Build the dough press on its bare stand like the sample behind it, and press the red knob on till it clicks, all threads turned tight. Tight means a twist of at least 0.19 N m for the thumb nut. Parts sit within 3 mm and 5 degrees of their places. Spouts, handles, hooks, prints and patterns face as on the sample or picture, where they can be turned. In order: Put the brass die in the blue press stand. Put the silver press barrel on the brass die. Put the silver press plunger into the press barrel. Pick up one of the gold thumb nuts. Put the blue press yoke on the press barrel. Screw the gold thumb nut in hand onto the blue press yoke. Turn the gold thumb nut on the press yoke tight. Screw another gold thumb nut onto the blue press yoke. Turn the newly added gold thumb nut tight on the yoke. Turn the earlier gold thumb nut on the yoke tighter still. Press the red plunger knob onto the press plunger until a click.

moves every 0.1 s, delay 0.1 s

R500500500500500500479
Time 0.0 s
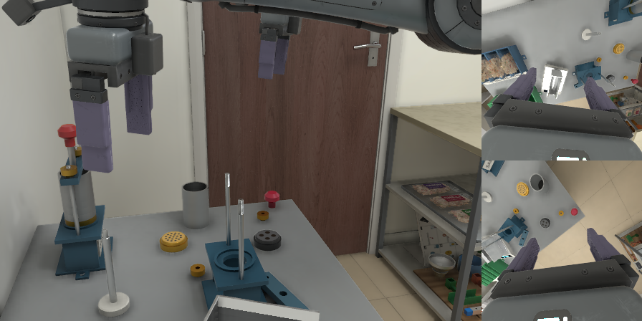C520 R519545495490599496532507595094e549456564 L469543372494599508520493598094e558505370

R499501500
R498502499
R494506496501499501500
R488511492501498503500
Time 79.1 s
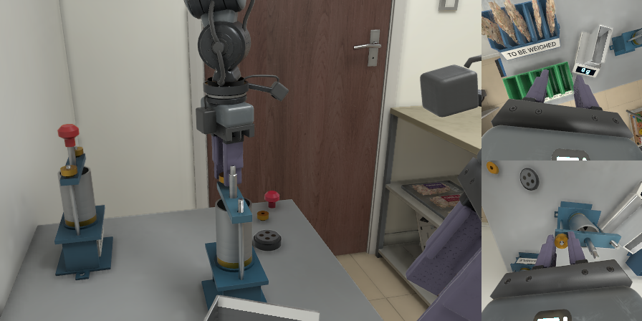C520 R497576428500600500546500411026e509481495 L537558323456589510522500598050e630466287

R499500499500496500510
R499500499500489500508
R499500499500471500500
R499500499500454500500e498487497
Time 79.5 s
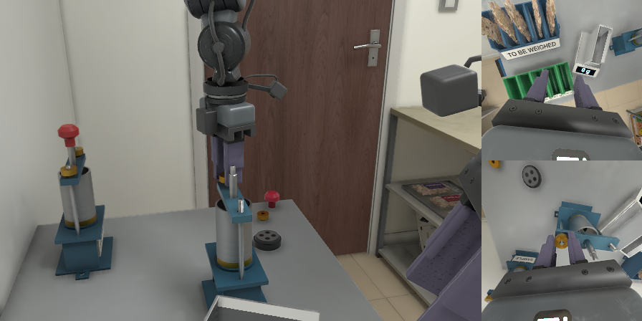C520 R497576428500600500558500418026e509481494 L537558323456589510522500598050e630466287

R500500499500447500500
R500500500500445500500
R500501501500445500500e498485496
R500500501500446500500
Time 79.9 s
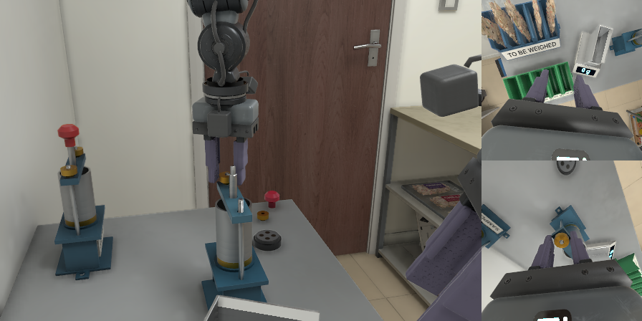C520 R497577428500600500599500486034e508475492 L536558322456589510522500598050e629465287

R500499500500446500500
R500500500500446500500e499484493
R500500500500446500500
R500499500500446500500
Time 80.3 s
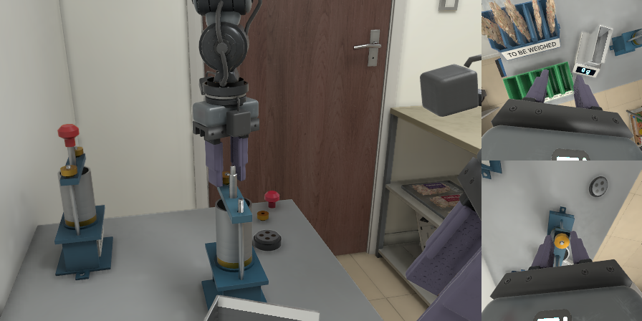C520 R497577428500600500577500564034e507469490 L536558323456589510522500598050e630466287

R500500500500446500500e500484491
R500500500500446500500
R500500500500446500500
R500500500500446500500e500493497
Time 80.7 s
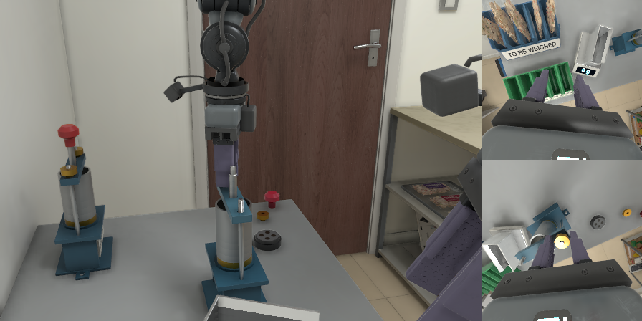C520 R497577428500600500504500600034e507462486 L536558322456589510522500598050e630466287

R500500500500446500500e500500500
R500500500500446500500
R500500500500446500500e500499500
R500500500500446500500e500505502
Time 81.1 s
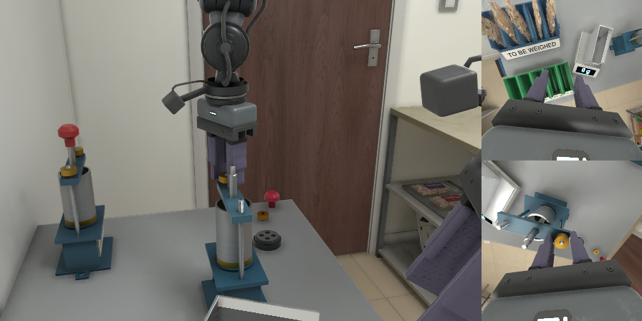C520 R497576428500600500428500570034e507459484 L536558323456589510522500598050e629465287

R500500500500446500500e500499500
R500500500500447500500e500499500
R500500500500456500500
R500500500500468500500e500499500
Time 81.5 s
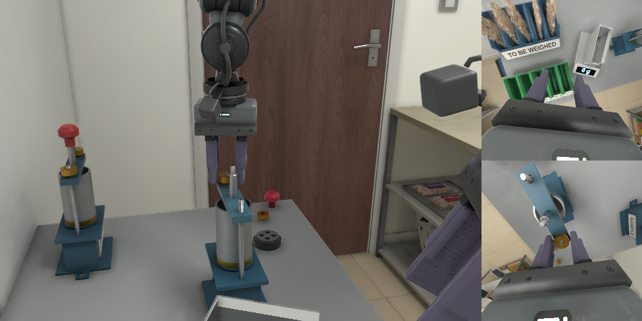C520 R497577428500600500400500497034e507459484 L536558322456589510522500598050e630466287

R500499499500483500500
R500500500
hold
R500500500500500500500
R500500500500500500486
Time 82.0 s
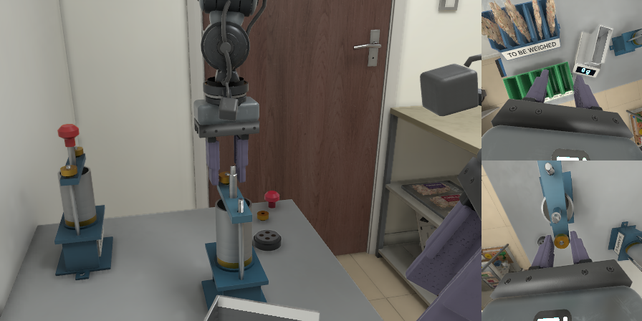C520 R497577428500600500403500475034e507459484 L536558322456589510522500598050e630466287

R500500500500504500500
R500500500500511500500
R500500500500528500500
R500500500500545500500
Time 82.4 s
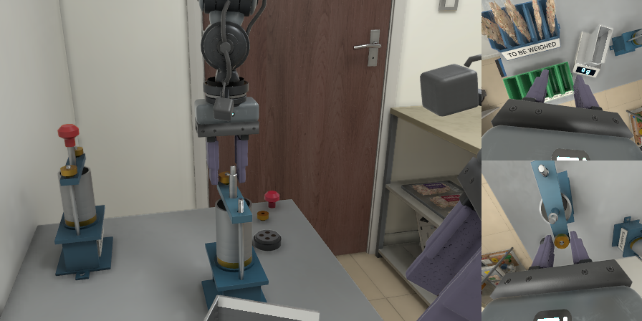C520 R497576428500600500401500488034e507460484 L536558322456589510522500598050e630466287

R500501500500553500500
R500501500500554500500
R500501500500554500500
R500501500500554500500
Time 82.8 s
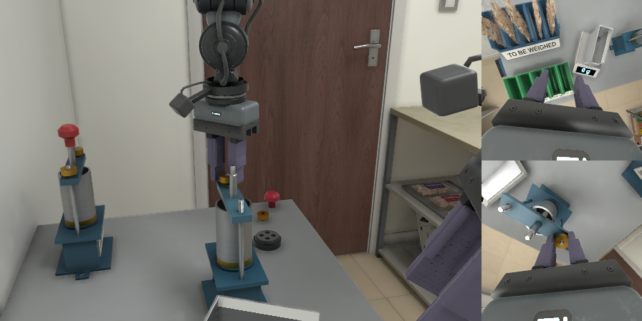C520 R497576428500600500430500571027e507469490 L536558323456589510522500598050e630466287

R500501500500554500500
R501501500500554500500
R501501500500554500500e502513506
R501501500500554500500
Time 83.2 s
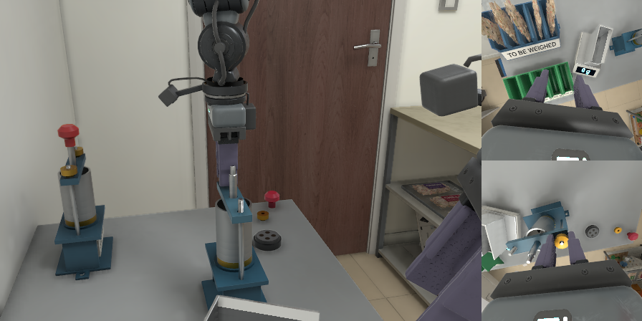C520 R497576428500600500495500600027e508474492 L536558323456589510522500598050e630466287

R501501499500554500500
R501501499500555500500
R501501499500554500500e501505501
R500501499500554500500e500499500
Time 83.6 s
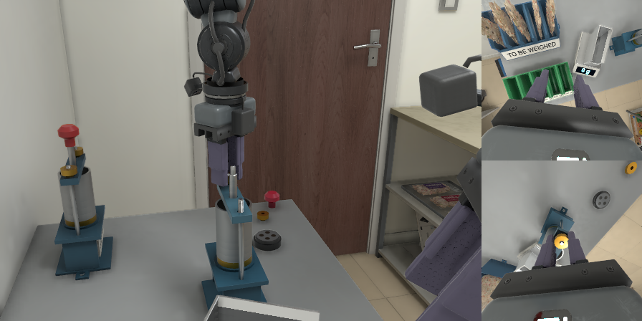C520 R497577428500600500578500562027e509480494 L536558323456589510522500598050e630465287

R500501499500554500500e500501499
R500501499500554500500e500501500
R500501499500554500500e500501499
R500501499500554500500e500500499
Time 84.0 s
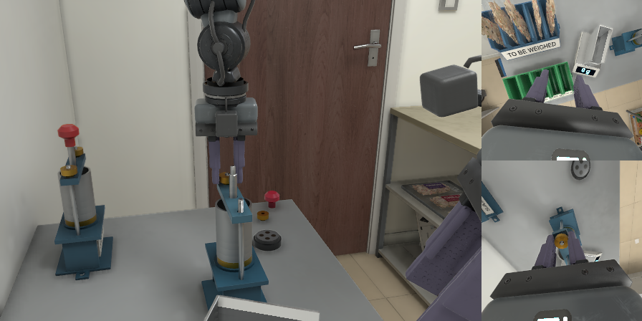C520 R497577428500600500600500494027e509480494 L536558323456589510522500598050e630466287

R500501499500554500500e500500499
R500501499500553500500e500499500
R500501499500544500500
R499501499500532500500
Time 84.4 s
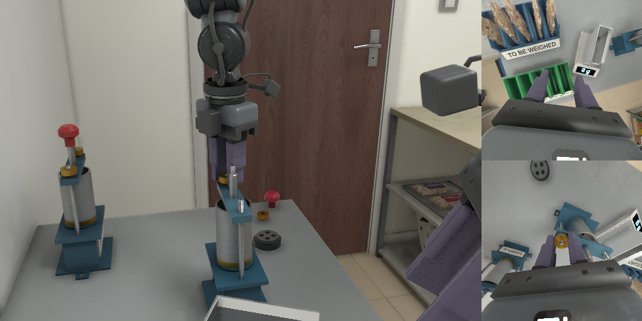C520 R497577428500600500560500420027e509481494 L536558323456589510522500598050e630466287

R499501499500517500500
hold
R499501499500501501500
hold
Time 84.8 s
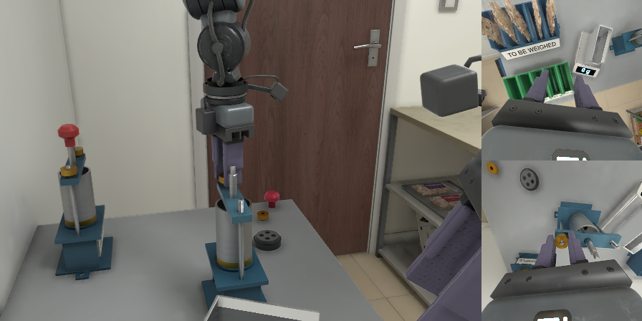C520 R497577428500600500546500411027e509482495 L536558323456589510522500598050e630466287

hold
R499501499500495500510
R499501499500488500507
R499501499500472501500e498491497
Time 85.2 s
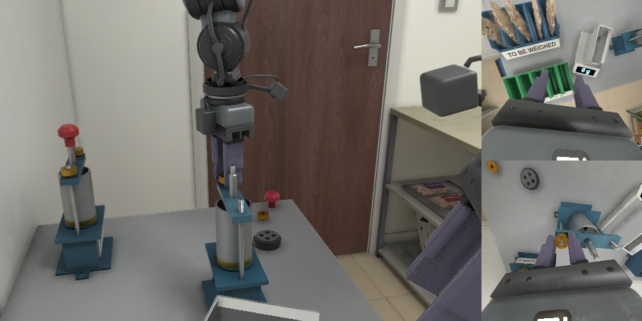C520 R497577428501600500553500415027e509482495 L536558323456589510522500598050e630466287

R499501499500456501500
R499501499500449500500
R500499500500448500500e498486497
R500499500500448500500
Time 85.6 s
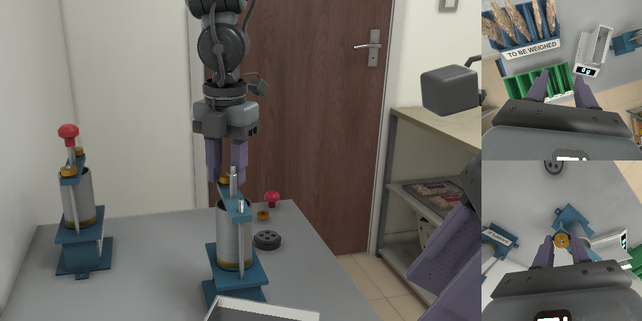C520 R497577428500600500596500472034e508476493 L536558322456589510522500598050e630465287

R500500500500448500500e498485494
R500500500500448500500
R500500500500448500500
R500500500500449500500e499485492
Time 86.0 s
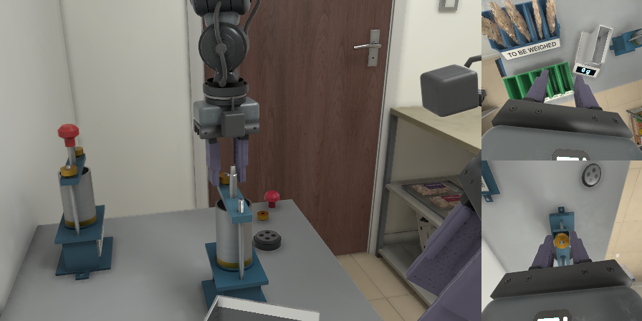C520 R497577428500600500587500550034e507470490 L536558323456589510522500598050e630466287

R500500500500449500500
R500500500500448500500
R501500500500448500500e500486492
R500499500500449500500
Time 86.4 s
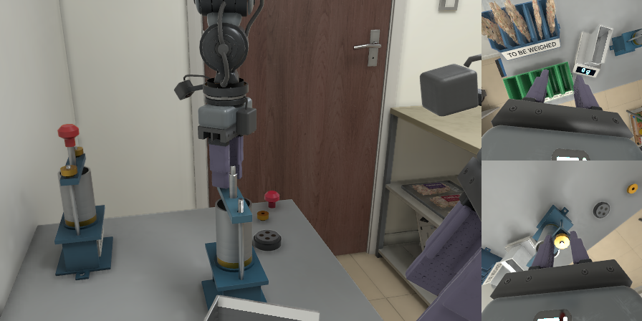C520 R497577428500600500534500594034e507465488 L536558323456589510522500598050e630466287

R499500500500449500500
R500500500500448500500e501493494
R500500500500449500500e500497499
R500500501500449500500e500498500
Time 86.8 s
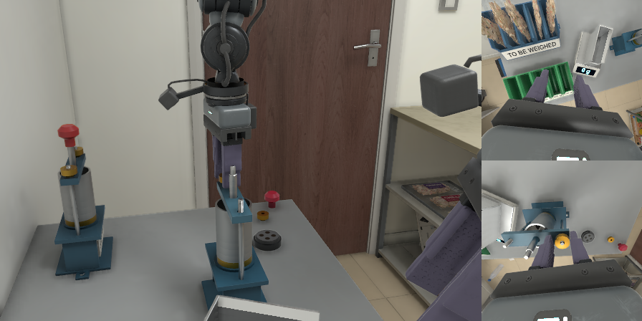C520 R497577428500600500457500590034e507460484 L536558322456589510522500598050e630466287

R500500500500450500500e500502501
R500500499500458500500
R500500500500468500500e500500500
R500500500500483500500
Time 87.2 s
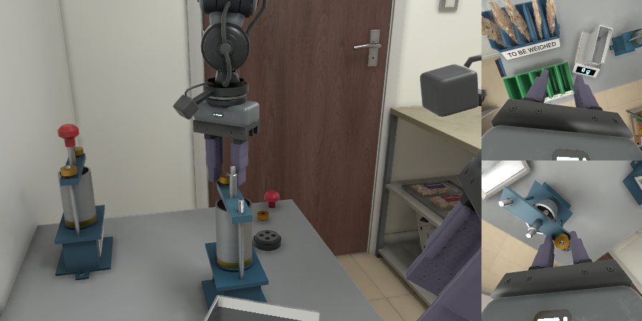C520 R497577428500600500407500537034e507460484 L536558322456589510522500598050e630465287

R500500500500495499500
hold
hold
R500500500500504500486
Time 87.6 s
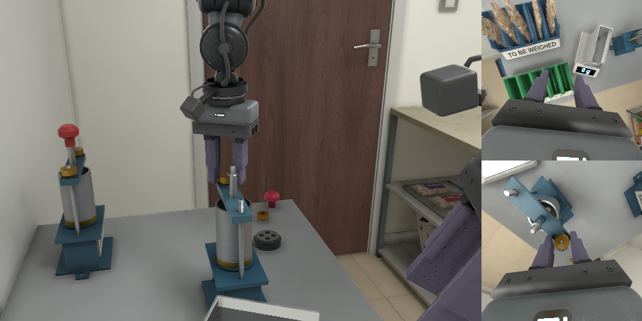C520 R497577428500600500406500533034e507460484 L536558322456589510522500598050e630465287

R500500500500511500500
R500500500500527500500
R500500500500544501500
R500500500500551501500
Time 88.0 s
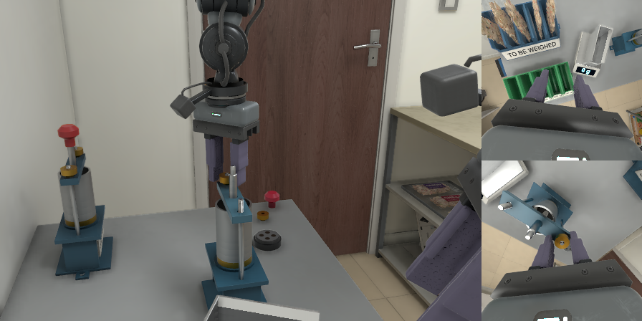C520 R497577428500600500427500568028e507464487 L536558323456589510522500598050e630465287

R500501500500551500500
R500501500500551500500
R501501500500551500500e501512507
R501501500500552500504
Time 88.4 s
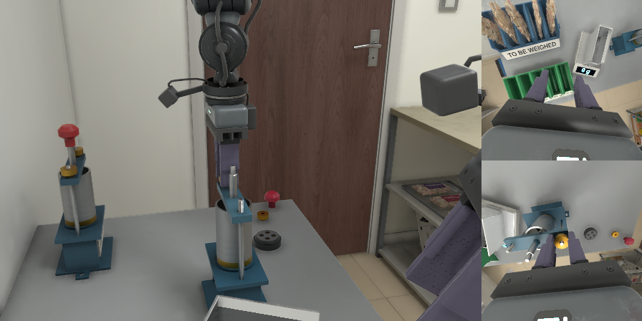C520 R496577428500600500497500600027e507470490 L536558322456589510522500598050e630465287

R501501499500552500500
R501501499500551500500
R501501499500551500500
R501501499500552500500e502512505
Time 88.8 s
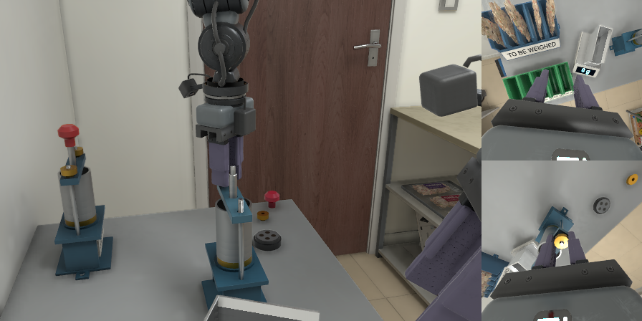C520 R497577428500600500562500578027e508475492 L536558323456589510522500598050e629465287

R500501499500552500500
R500501499499551500500
R500501499499551500500e500501500
R500501499500552500500
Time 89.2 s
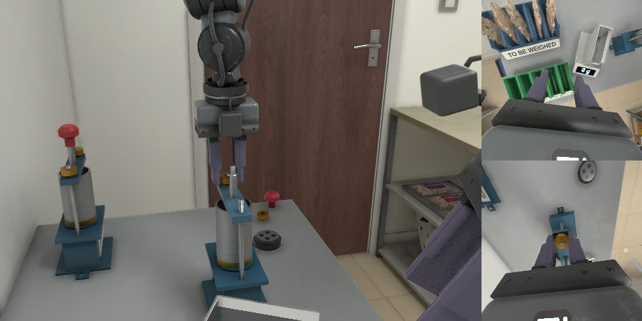C520 R497577428500600500599500510027e509481495 L536558323456589510522500598050e630466287

R500501499500552500500e500501499
R500501499500552500500e500500500
R500501499500550500500e500499499
R499501499500542500500e500499500
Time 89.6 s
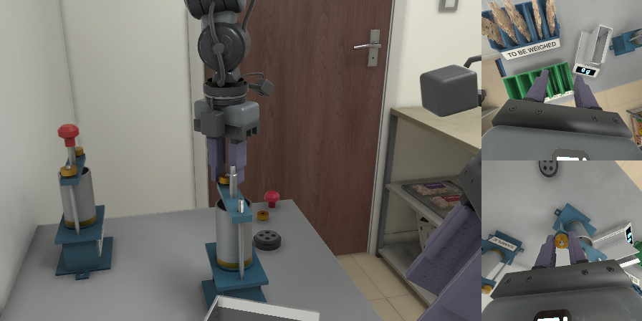C520 R497577428500600500571500429027e509480494 L536558323456589510522500598050e630465287

R499501499500532500500
R499501499500517500500
hold
hold
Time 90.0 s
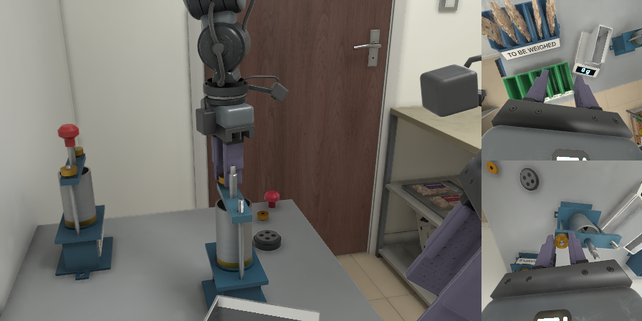C520 R497577428500600500547500412027e509481494 L536558323456589510522500598050e630466287

R499501499500500500513
hold
hold
hold
hold
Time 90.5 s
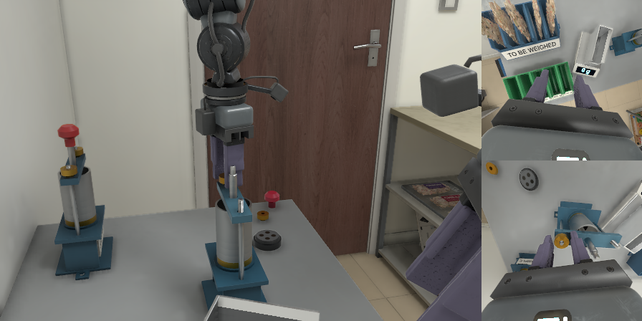C520 R497577428500600500546500411040e509481494 L536558322456589510522500598050e630466287

hold
R500500500500498500500
R500500500500488500500e499494499
R500499500500477500500
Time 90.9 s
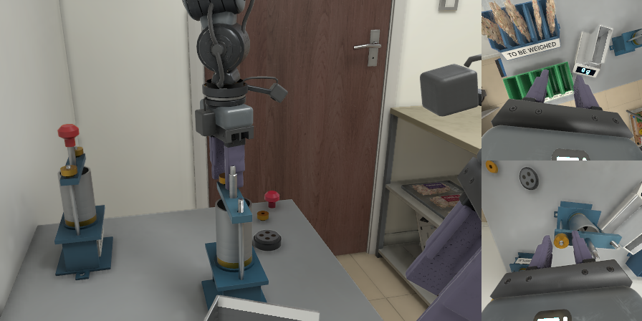C520 R497577428500600500550500413040e509481494 L536558322456589510522500598050e630466287

R500499500500466500500
R500500500500457500500
R500500500500454500500e498487496
R500500500500453500500
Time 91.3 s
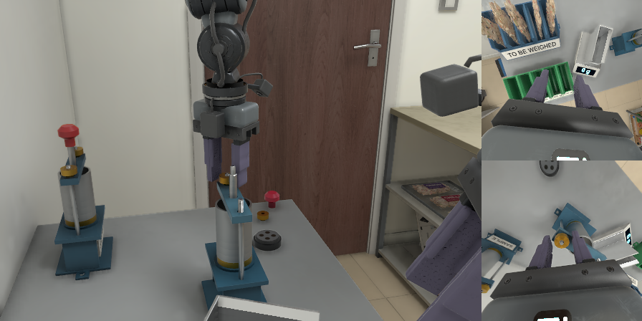C520 R497577428500600500588500453040e508478493 L536558323456589510522500598050e630465287

R500500500500454500500
R500500500500454500500e499487497
R500500500500454500500
R500500500500454500500
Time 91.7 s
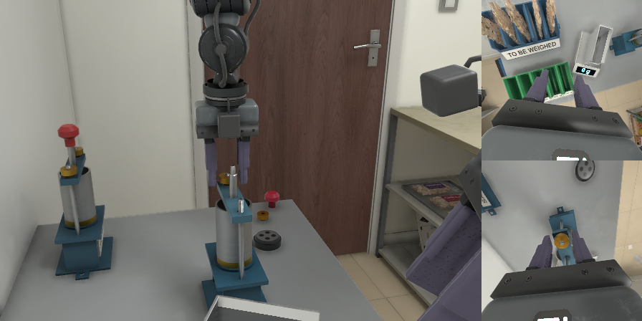C520 R497577428500600500595500531040e507471490 L536558323456589510522500598050e630466287

R501500500500453500500e499486492
R500500500500453500500
R499500500500454500500
R500500500500454500500e500486492
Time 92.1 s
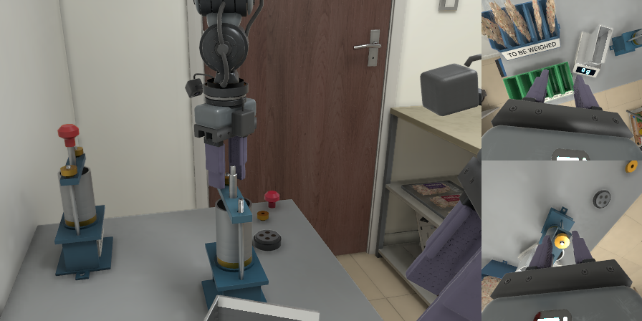C520 R497577428500600500558500582040e507466488 L536558322456589510522500598050e630465287

R500499500500454500500
R500499500500457500500
R500498500500474500500
R500495501500491500500
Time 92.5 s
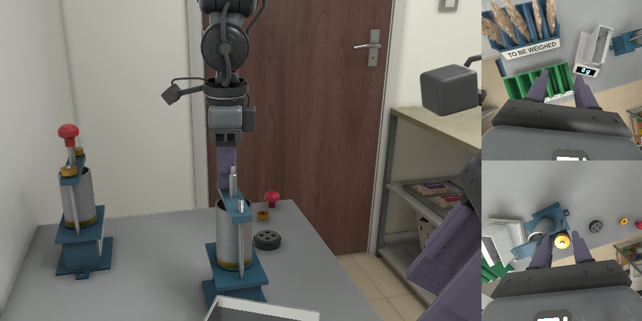C520 R497577428500600500497500600040e507460484 L536558322456589510522500598050e630466287

R501486502
R501479505e501481508
R504480515500495500500e501480516
R508485526500488499500e500490530
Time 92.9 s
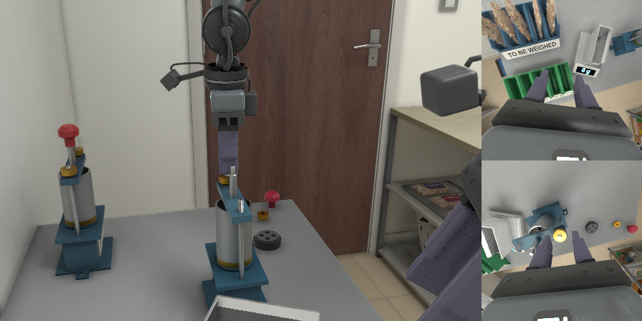C520 R497570430500600500492500600040e508455486 L536558322456589510522500598050e630466287

R510496534500484499500e501498535
R511508537500482500500e502507537
R511519535500481500500e502524538
R509527532500481500500e503534537
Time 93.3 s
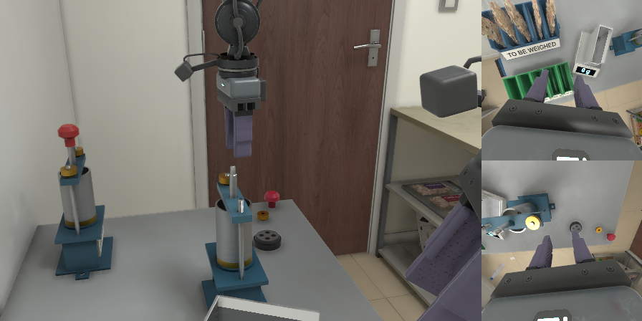C520 R502571447500600500463500593040e508457505 L536558323456589510522500598050e630466287

R509532531500481500500e506534532 Le499499501
R509533531500481500500e508531529
R509533530500481500500e509526526
R509533530500481500500e510523524
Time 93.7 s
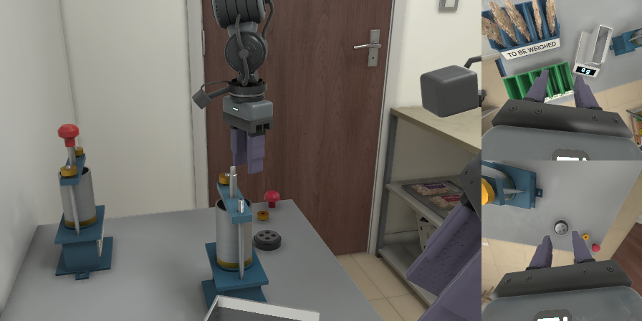C520 R506584459500600500441500580040e511468516 L537558323456589510522500598050e630466287

R509533530500481500500e512525523
R509533530500481500500e515527525
R508533530500481501500e515522523
R508533530500481501500e515520520
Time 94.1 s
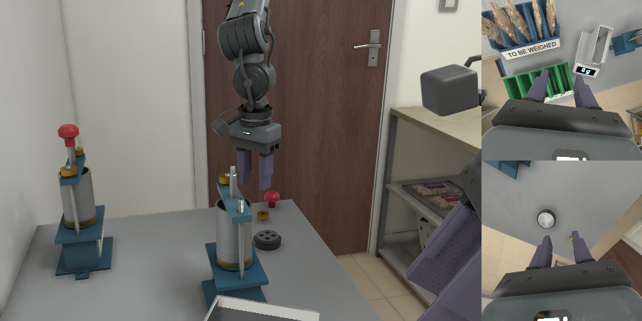C520 R510599472500600500420500560040e516479526 L536558323456589510522500598050e630466287

R508531528500481500500e515519518
R508528526500483500500e516519517
R506523521500487500500
R504517516499490500500
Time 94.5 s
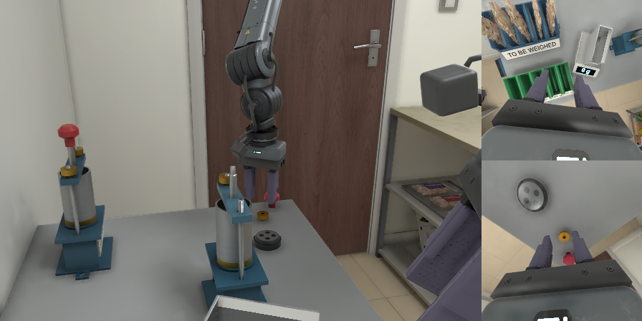C520 R514613485500600501407500536040e523488534 L536558323456589510522500598050e630466287

R502510509499493500500
R501505505500497500500
R501502501
hold
